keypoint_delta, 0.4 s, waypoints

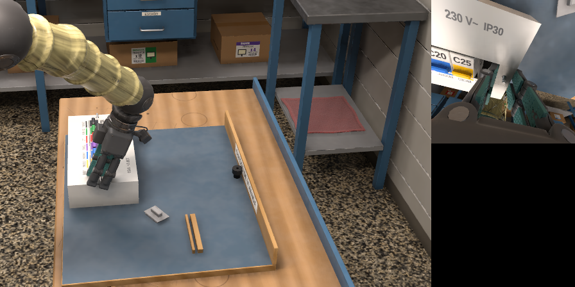R -236 951 1279, -37 93 -7, 17 -1 -98, 27. Camera 1050, 2 55 83, 100 -4 0

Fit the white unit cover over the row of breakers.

R500501500498500512502499489
